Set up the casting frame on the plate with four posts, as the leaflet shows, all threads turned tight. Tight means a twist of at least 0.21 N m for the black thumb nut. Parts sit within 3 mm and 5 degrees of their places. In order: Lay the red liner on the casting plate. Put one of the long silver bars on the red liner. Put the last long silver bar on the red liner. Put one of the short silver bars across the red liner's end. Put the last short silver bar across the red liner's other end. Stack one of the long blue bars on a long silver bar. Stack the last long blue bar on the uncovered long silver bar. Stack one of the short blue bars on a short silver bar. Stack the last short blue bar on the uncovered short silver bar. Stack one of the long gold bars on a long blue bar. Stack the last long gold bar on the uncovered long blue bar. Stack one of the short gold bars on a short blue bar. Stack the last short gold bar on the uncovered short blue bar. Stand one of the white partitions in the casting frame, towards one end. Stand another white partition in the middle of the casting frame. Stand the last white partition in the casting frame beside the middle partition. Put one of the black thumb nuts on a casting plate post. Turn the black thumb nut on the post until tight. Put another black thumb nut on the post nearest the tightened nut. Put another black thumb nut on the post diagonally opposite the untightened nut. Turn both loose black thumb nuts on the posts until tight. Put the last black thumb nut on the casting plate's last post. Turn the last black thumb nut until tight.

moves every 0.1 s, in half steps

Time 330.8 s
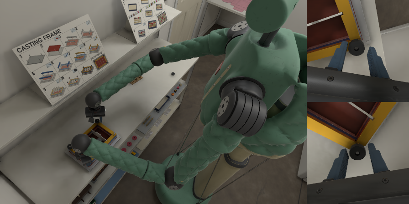C551 R443787431500600500404500473039e533717519 L441787365501600501552500415039e561767343

R502496500498390500500 L499496504498390502500
R502496500498390500500 L499496504498390502500
R504496501500388500500 L501496504498390500500
R504496501500398500500 L502494502498398500500e486482605
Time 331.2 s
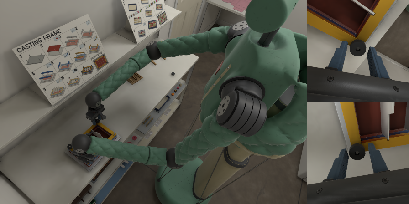C551 R443787431500600500456500410039e527707522 L441787365501600501598499482039e563767370

R502496500500406500496 L499494504498406502496e485486562
R502496500500436500500 L500494502498436502500e486492524
R502494498500472500500 L500494500498474502496
R504496499500494500496
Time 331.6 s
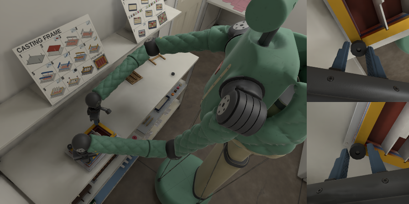C551 R443787431500600500503500400035e524702523 L441787365500600500595499530032e563765379

L500496500500500500496
R502498502500502500496
L498496500500500502496
R502498500500500500496
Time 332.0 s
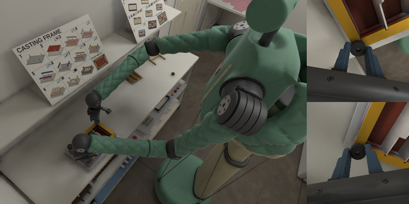C551 R443787431500600500502500400028e524702523 L442787365501600500595499530027e563765379

L498496500500500500496
R502498500500500500496
L498496500500502502500
R502498500500534500500 L498496500500534502500
R502498500500580500500 L498496500500580502500e489512413
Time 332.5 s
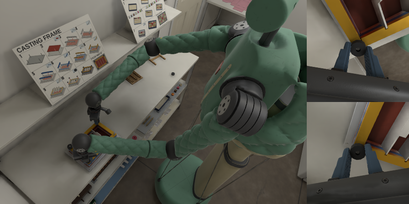C551 R443787431500600500493500400027e525704523 L442787365501600500598499521027e563766376

R502498498500604500500 L498496500500606502500
R502498498500614500500 L498496500500616502500
R502498498500614500500 L500496500500616502500
R502498498500614500500e518538477 L500496500500614502500e474492372
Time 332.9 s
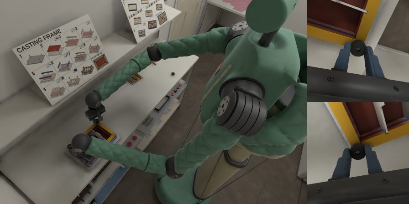C551 R443787431500600500422500437027e530712521 L441787365501600501582500443027e562768351

R502498498500612502500 L502496498500612502500
R502498498500612502500 L502496498500614502500
R502498500500612500500 L502496498498614502500
R502498500500612502500 L502496498498614502500
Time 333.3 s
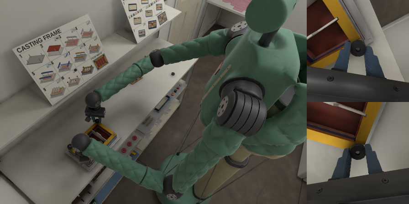C551 R443787431500600501401500516027e535721517 L441787366500600501512501401027e557764325

R502498500500612502500 L503496496498612502500
R502498500498614502500 L503496496498614502500
R502498498498612502500e521540459 L503496494498614500500
R502498498500610500500 L503496494498612500500
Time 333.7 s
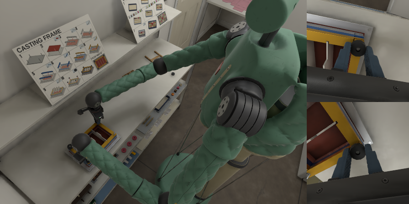C551 R443787431500600500438500579027e542731511 L441787366500600501442501419027e549754302

R502498498500612500500 L503496492498614502500
R502498498500614502500 L501496492498616502500e447440430
R502498498500614502500 L501496492498614502500e447442442
R502498500498614502500 L499496492498614502500e448440448
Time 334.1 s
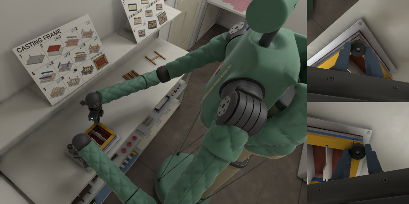C551 R443787431500600501528499596027e548740501 L441787366501600502400501500027e540742286

R502498498498612502500 L499496492498614502500e449440455
R502498498500612500500 L499496492497612504500e450442459
R502498498498616500500 L497496491497614504500e452444463
R500498498498614502500 L497496491497616504500e456446472
